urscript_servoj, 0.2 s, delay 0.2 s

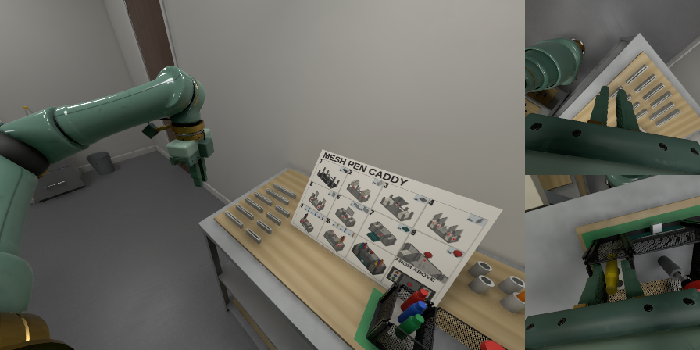R joints 131 90 -134 139 113 -100 101, 302 -354 122, 1 -1 -100, 35 94 0, 27. L joints 112 65 -87 109 149 -131 14, 431 333 279, 0 0 -100, 98 18 0, 13. Torso joints 331. Base. Camera 150 35 546, 76 33 -56, 39 -92 0
servoj([2.2902, 1.5641, -2.3363, 2.4328, 1.9739, -1.7521, 1.7711]) # right
rq_move(192) # right
servoj([1.9618, 1.1353, -1.5182, 1.9096, 2.6051, -2.2806, 0.2442]) # left
rq_move(225) # left
set_torso([0.331])
set_base([0.000, 0.000, 0.0000])

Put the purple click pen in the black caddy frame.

servoj([2.3593, 1.5698, -2.2246, 2.4356, 2.1876, -1.9166, 1.8388]) # right
set_base([0.000, 0.000, -0.0003])
